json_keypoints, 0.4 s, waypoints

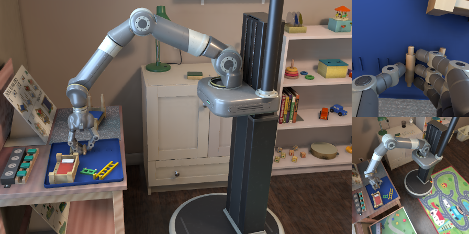R 678 -111 25, -1 0 -100, 100 -10 -1, 16, tips 0 -21 176, 30 18 178, 0 18 178, -30 18 178. Base. Camera 736 1561 933, -25 -87 -42, -96 28 1
{"arm": {"points": [679.5, -110.7, 145.3, 660.5, -108.7, 25.5, 696.3, -112.3, 25.1], "thumb": [0.0, -21.2, 175.7], "index": [30.3, 17.8, 177.9], "middle": [0.0, 18.0, 177.9], "ring": [-30.3, 18.0, 177.8]}, "base": [0.0, 0.0, 0.000]}

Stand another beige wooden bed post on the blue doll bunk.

{"arm": {"points": [677.9, -110.4, 152.5, 666.6, -109.2, 32.6, 686.5, -111.2, 32.3], "thumb": [0.0, -14.7, 174.0], "index": [30.3, 14.1, 177.1], "middle": [0.0, 14.3, 177.1], "ring": [-30.3, 14.2, 177.1]}}
